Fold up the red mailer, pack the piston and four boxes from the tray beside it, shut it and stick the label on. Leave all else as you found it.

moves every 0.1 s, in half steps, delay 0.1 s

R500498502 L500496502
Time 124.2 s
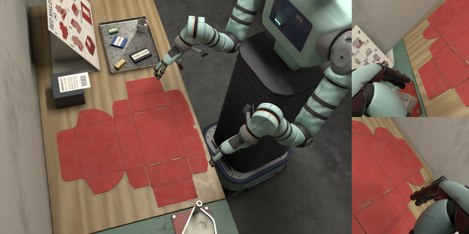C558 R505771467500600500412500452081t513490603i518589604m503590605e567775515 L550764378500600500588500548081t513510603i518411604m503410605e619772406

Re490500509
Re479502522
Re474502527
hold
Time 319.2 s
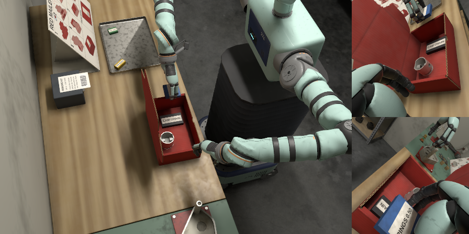C558 R509776448500600501520501402052t512508605i518572605m503573605e502722543 L537769379500600500581500441048t513491605i518430605m503430605e625709369

R538500404498494500500e528514403
R536502405t502520497i499486499
R531506410496498501500
R523506426
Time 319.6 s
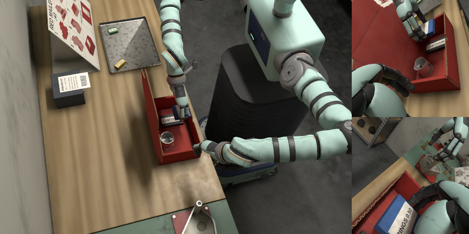C558 R518777426501600501524501403052t513508604i518572605m503573605e508725520 L537769379500600500581500441048t513491605i518430605m503430605e625709369

R516506447
R508502473
R501498494
hold
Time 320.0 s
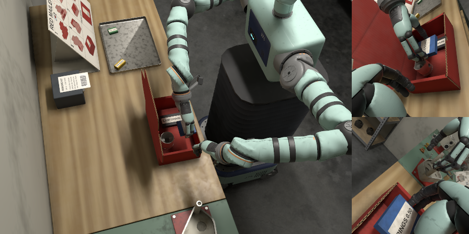C558 R521779413500600500525500403052t513508604i517572605m503573605e515728508 L537769379500600500581500441048t513491605i518430605m503430605e625709369

hold
hold
hold
hold
R501496506
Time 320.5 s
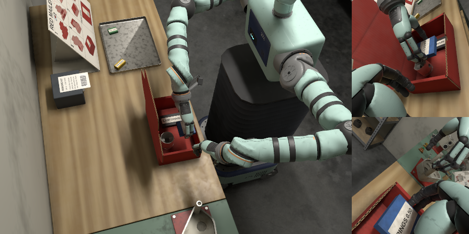C558 R521779413500600500525500403052t513508604i517572605m503573605e515728508 L537769379500600500581500441048t513491605i518430605m503430605e625709369

hold
hold
hold
R502526501
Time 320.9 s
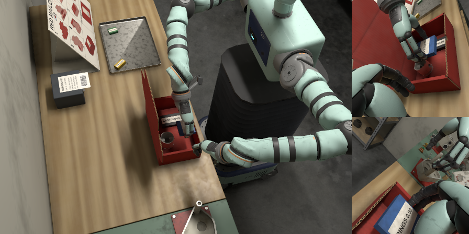C558 R521779414500600500525500403052t513508604i517572605m503573605e514728509 L537769379500600500581500441048t513491605i518430605m503430605e625709369

R502556501
R501568504
R501570504t500520497m501493499e508542492
R501562504e510536489
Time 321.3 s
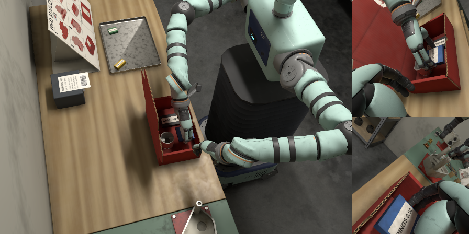C558 R521792413501600500525500403052t513508604i517572605m503573605e515735508 L537769379500600500581500441048t513491605i518430605m503430605e625709369

R503548503
R503532503
R501520504
R500508502500500502500
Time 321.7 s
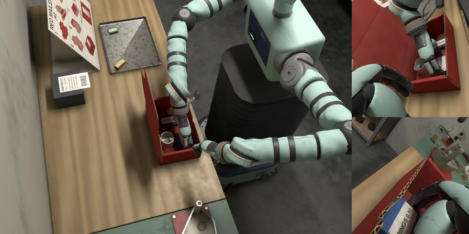C558 R521802413500600500525500403052t513508604i517572605m504573605e516741507 L537769379500600500581500441048t513491605i518430605m503430605e625709369

hold
R503496503
hold
Rt500515499i500490500m500495500
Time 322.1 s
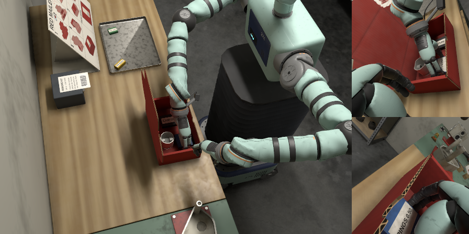C558 R521803413500600500525500403052t513508604i518572605m504573605e517742507 L537769379500600500581500441048t513491605i518430605m503430605e625709369

Rt500505500i500496500m500498500
Rt500499500i500501500m500501500
R501494504t500499500i500501500m500501500
R501488504t500499500i500502500m500502500
R502462501t500498500i500502500m500503500
